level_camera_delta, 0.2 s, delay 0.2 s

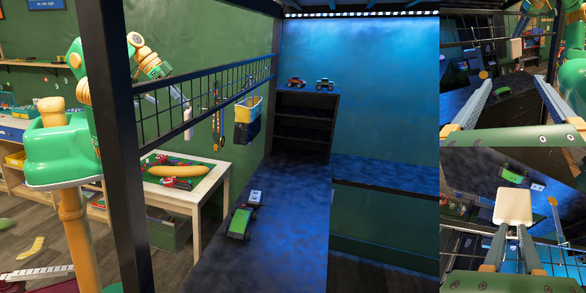R -109 195 855, 64 76 -3, 6 -1 100, 23. L -302 259 1124, 65 10 -76, -76 -3 -65, 80. Camera 660, 0 37 93, 100 -1 0

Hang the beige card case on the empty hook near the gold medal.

R528504497500500500477 L501500500
